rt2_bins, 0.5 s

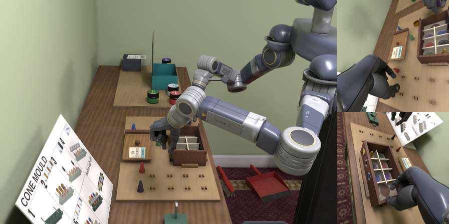R 424 -113 98, -2 4 -100, 67 74 2, 7, tips 15 31 125, 15 63 125, 6 43 74, -10 41 65, -21 39 59. L 539 192 147, 0 0 -100, -58 82 0, 7, tips 15 -31 124, 16 -62 125, 6 -44 74, -10 -40 66, -21 -39 60. Base. Camera 602 1225 755, -5 -91 -42, -100 4 4

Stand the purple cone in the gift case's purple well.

0 128 44 121 89 87 137 236 128 128 128 128 128 128 128 128 128 128 128 128 128 128 128 128 128 128 128 128 128 237 128 128 128 128 128 128 128 128 128 128 128 128 128 128 128 128 128 128
